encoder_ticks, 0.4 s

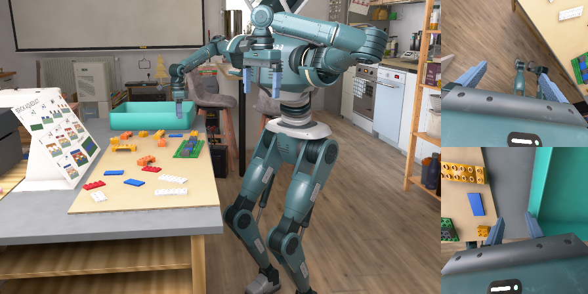R joints 73 115 -93 127 -96 71 -143, 224 -479 86, 0 -1 -100, -42 -91 0, 44. L joints 113 60 -90 110 -72 104 -128, 402 272 302, 1 -1 -100, 0 -100 1, 110. Torso joints 386. Base. Camera 1214 1130 487, -58 -76 -29, -79 61 -2
2873,3355,995,3487,960,2852,424,44,3338,2736,1019,3298,1229,3231,589,110,386,0,0,2048

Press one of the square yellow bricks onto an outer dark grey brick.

2873,3355,995,3488,960,2853,425,44,3338,2736,1019,3298,1228,3231,588,110,386,-4,-6,2052
